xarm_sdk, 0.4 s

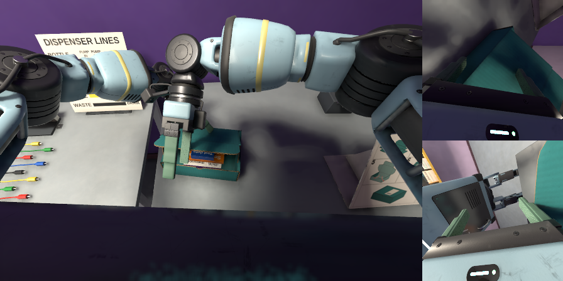R 312 76 261, -76 10 -64, 64 -4 -77, 110. L 540 44 104, -29 -64 -71, -67 -40 63, 110. Base. Head 2 56. Camera 146 2 592, 56 2 -83, 4 -100 0
right.set_servo_cartesian([311.5, 76.4, 260.7, -129.8, -1.6, 84.2])
right.set_gripper_position(848)
left.set_servo_cartesian([539.7, 44.0, 104.3, 138.7, -17.9, -44.0])
left.set_gripper_position(847)
base.move(0.0, 0.0, 0.0)
head.move(2.1, 55.7)

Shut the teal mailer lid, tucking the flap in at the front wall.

right.set_servo_cartesian([321.2, 79.3, 263.8, -127.4, -1.7, 82.7])
right.set_gripper_position(850)
left.set_servo_cartesian([532.4, 42.1, 106.6, 137.4, -17.2, -45.4])
